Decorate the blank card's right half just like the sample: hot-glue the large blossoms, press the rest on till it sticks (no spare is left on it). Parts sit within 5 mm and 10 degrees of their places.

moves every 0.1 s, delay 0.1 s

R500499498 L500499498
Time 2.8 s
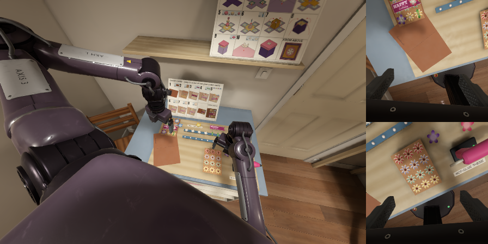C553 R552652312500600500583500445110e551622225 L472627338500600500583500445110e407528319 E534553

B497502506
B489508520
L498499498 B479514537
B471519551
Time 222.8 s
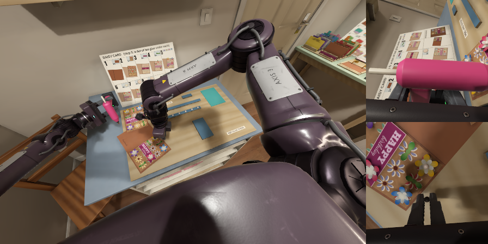C555 R475640318500600501507499600009e540536330 L411614360559511580508598481048e378577230 E477555

R502502473e492502499
R501501486499499500500
hold
hold
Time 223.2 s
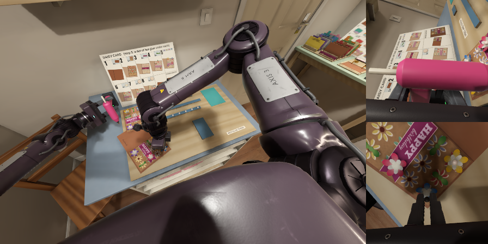C555 R475641311500600500505500600009e538536330 L411614360559511580508598481048e378577230 E477555

hold
R501505499
R500510498
R500510499
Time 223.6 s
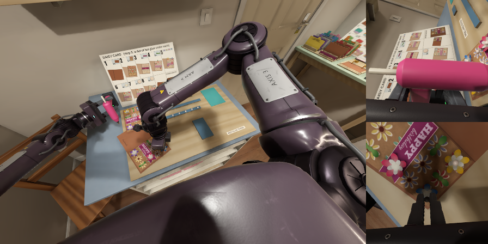C555 R475643310500600500505500600009e537538330 L411614360559511580508598481048e378577230 E477555

R501507500501500500505
R502504500
hold
hold
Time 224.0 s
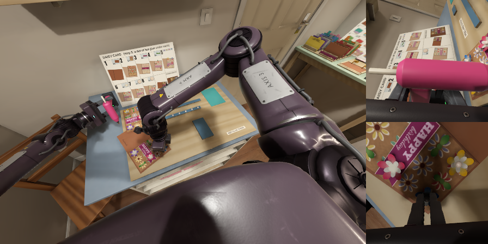C555 R475645311500600500505500600009e536539330 L411614360559511580508598481048e378577230 E477555

hold
hold
hold
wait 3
R501494499
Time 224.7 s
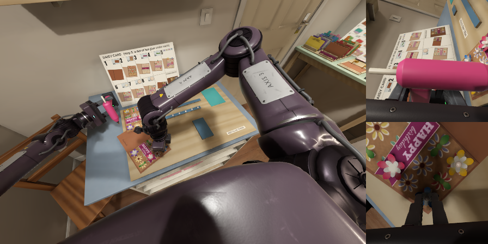C555 R475645311500600500505500600014e536539330 L411614360559511580508598481048e378577230 E477555

R501490499500500500486
R501493499
hold
hold
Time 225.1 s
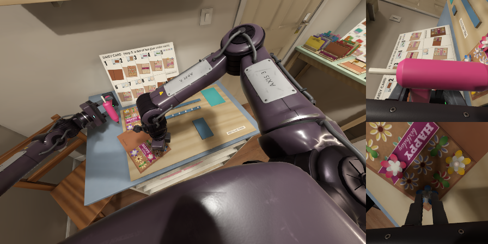C555 R474643311500600500505500600007e536538330 L411614360559511580508598481048e378577230 E477555

hold
hold
hold
R502503499
R502507500
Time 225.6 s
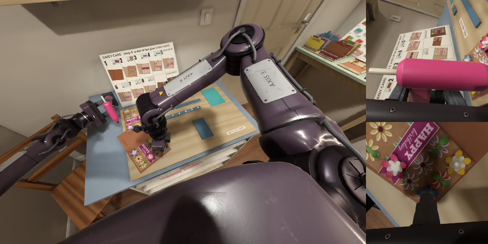C555 R474643311500600500505500600000e536538330 L411614360559511580508598481048e378577230 E477555

R501507500
R501506499
R501505499
R501506499
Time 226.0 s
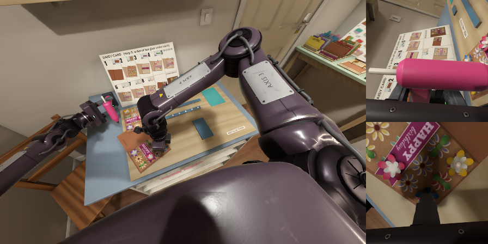C555 R474645311500600500505500600000e536539330 L411614360559511580508598481048e378577230 E477555

hold
hold
hold
hold
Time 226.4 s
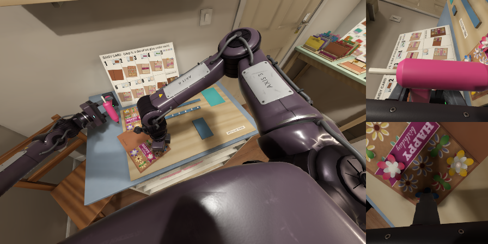C555 R474645311500600501505499600000e535540330 L411614360559511580508598481048e378577231 E477555

hold
hold
hold
R502498499
R502491501499500500519
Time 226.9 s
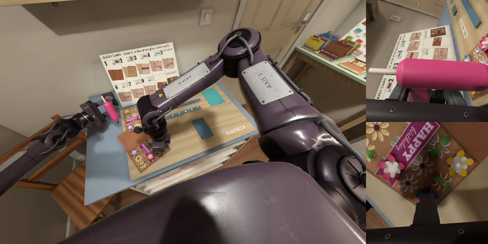C555 R474645311500600501505499600000e535540330 L411614360559511580508598481048e378577231 E477555

R503486513500501501500
R506484525500501501500e513488500
R509488536500502500500e513490500
R509493543500502500500e513496501
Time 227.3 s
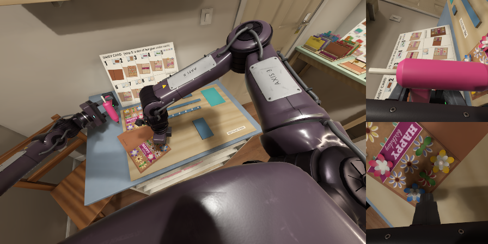C555 R476640319500600500506500600006e540536330 L411614360559511580508598481048e378577230 E477555

R509497546500502500500e511499501
R509498546500502500500e505498500
R510499546500502500500
R510501545
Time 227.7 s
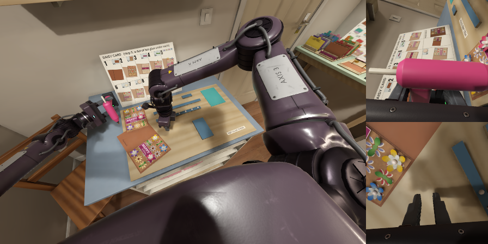C555 R479639339500600499510501600019e545535330 L411614360559511580508598481048e378577230 E477555

R510503544500502500500
R509503541
R507502532501501500500
R505501521501501501500
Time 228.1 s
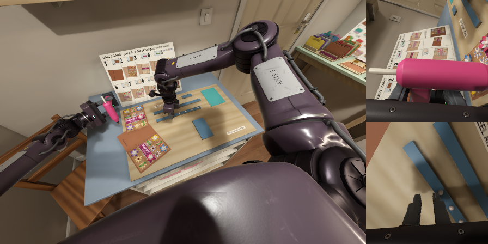C555 R483640358500600499512501599019e544537330 L411614360559511580508598481048e378577230 E477555

R503500510
R502500503
hold
hold
hold
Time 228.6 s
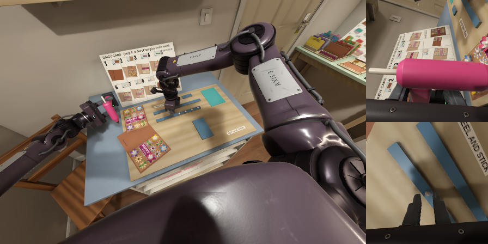C555 R484641362500600500513501599019e544538330 L411614360559511580508598481048e378577230 E477555

hold
R501504499
R501509500501500499500
R501511500
R501510500
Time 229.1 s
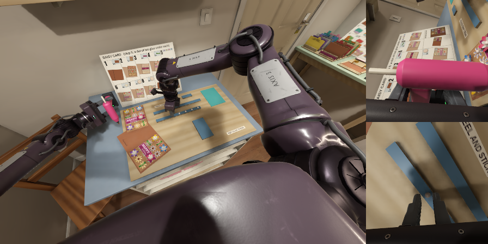C555 R483643363501600500513500599019e542540331 L411614360559511580508598481048e378577230 E477555

R501506499
R501501499
hold
R501499499500500500489
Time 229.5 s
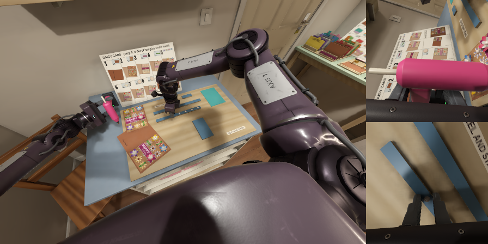C555 R483646363501600500513500599019e542541331 L411614360559511580508598481048e378577230 E477555

hold
hold
hold
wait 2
R501499499500500501497
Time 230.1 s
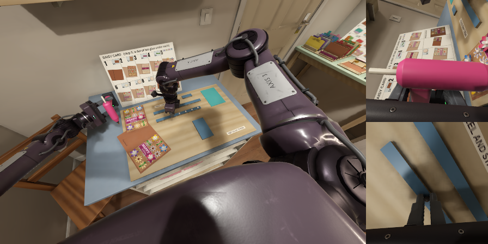C555 R483646363501600500513500599009e542541331 L411614360559511580508598481048e378577230 E477555

Re495498499
hold
hold
R502500499
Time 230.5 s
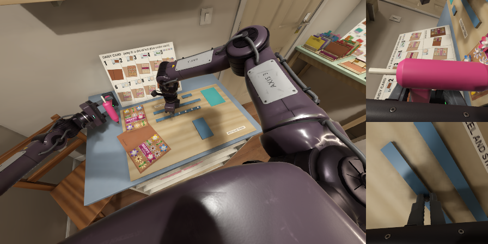C555 R483645363500600500513500599009e541539330 L411614360559511580508598481048e378577230 E477555

R502497499
R502491499
R498488491
R492490475
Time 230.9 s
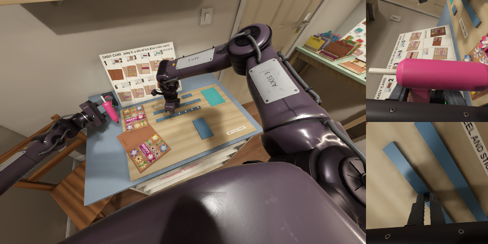C555 R483643362500600500513500599009e542538330 L411614360559511580508598481048e378576230 E477555

R487493462500499500500
R485494456
R484495454500499500500
R484495453500498500500
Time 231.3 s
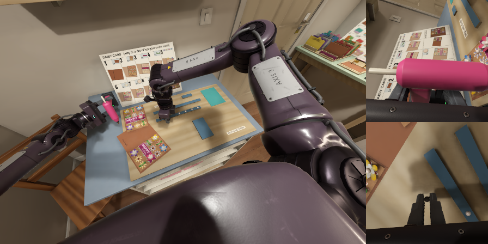C555 R476640343500600501511499599009e542536330 L411614360559511580508598481048e378576230 E477555

R484497453e484499498
R484498453499498500500e481499497
R484498453
R484499453500498500500
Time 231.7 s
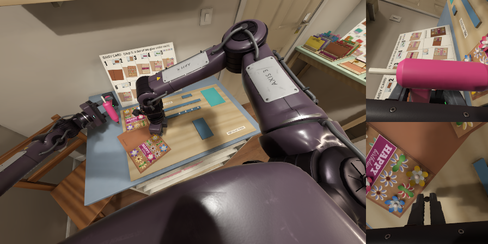C555 R469639323500600500509500600009e535536329 L411614360559511580508598481048e378577230 E477555

R484501454
R485502455499499500500
R487501462499499500500
R491501471500499500500
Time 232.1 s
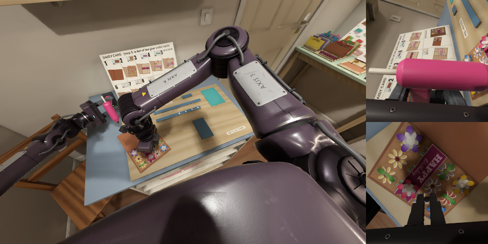C555 R462640305500600500507500600009e527538327 L411614360559511580508598481048e378577230 E477555

R495501482e487500495
hold
R501499499
hold
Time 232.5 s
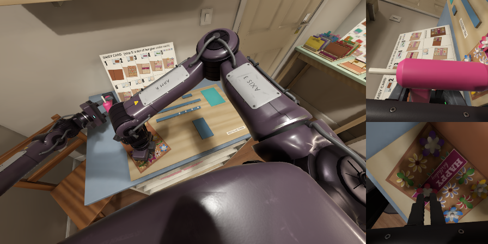C555 R460640299500600500506500600009e521539325 L411614360559511580508598481048e378577230 E477555

hold
R501505500500499501500
R501510500
R502510499
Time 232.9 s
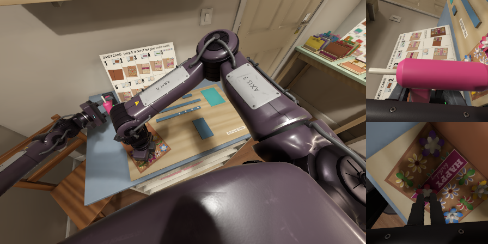C555 R460643300500600500505500600009e521540325 L411614360559511580508598481048e378577230 E477555

R501507499500500500505
R501504499
hold
hold
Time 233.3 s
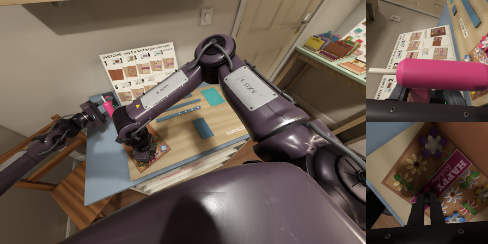C555 R460645299500600500505500600009e521542325 L411614360559511580508598481048e378577230 E477555

hold
hold
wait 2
R502494500
R502490500500500500486
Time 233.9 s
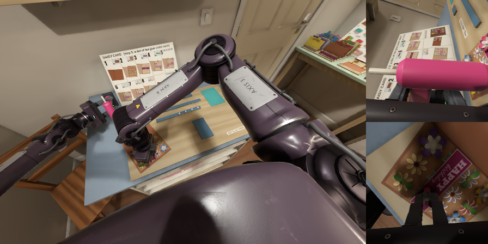C555 R460645299500600500505500600014e521541325 L411614360559511580508598481048e378577230 E477555

R501492499
hold
hold
R501500499
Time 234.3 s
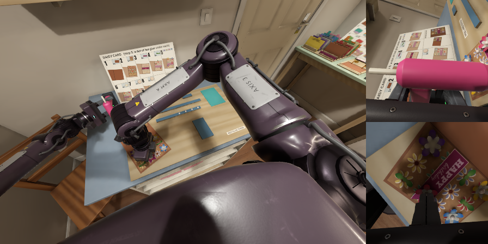C555 R460642299500600500505500600000e521540325 L411614360559511580508598481048e378577230 E477555

R502504499
R502507500
R502507500
R501505500
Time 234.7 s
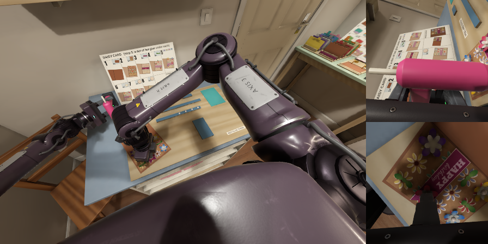C555 R460644299500600500505500600000e521542326 L411614360559511580508598481048e378577230 E477555

R501504499
R501506499
hold
hold
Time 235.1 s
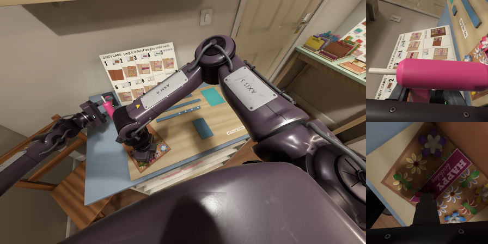C555 R460645300500600500505500600000e520542326 L411614360559511580508598481048e378577231 E477555

hold
hold
hold
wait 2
R502498500
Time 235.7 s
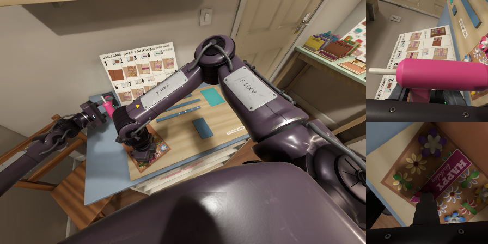C555 R460645300500600500505500600000e520542326 L411614360559511580508598481048e378577231 E477555

R503491502500500501519
R510489517
R518491533500501500500e524489507
R524493542500502500500e528490507
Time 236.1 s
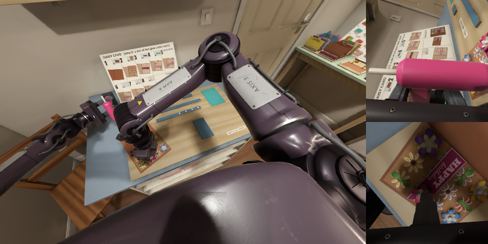C555 R463642305500600500505500600000e528539328 L411614360559511580508598481048e379577230 E477555

R525494546e531492507
R525495547500501500500e529493505
R525496548500502500500
R525497548500502500500
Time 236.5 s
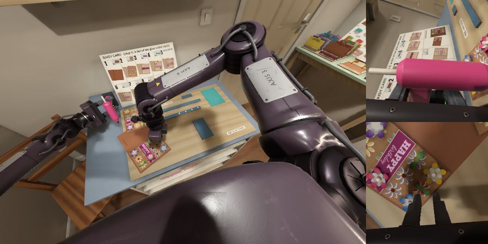C555 R472640323500600500507500600019e538536329 L411614360559511580508598481048e378577230 E477555

R525498547
R525499547501502500500
R525500547
R525501547500502500500e505500500
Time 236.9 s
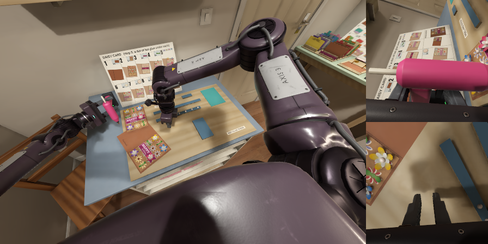C555 R483639347499600500511500599019e549536330 L411614360559511580508598481048e378577230 E477555

R524502544
R519501535501501500500
R513501524
R507501512
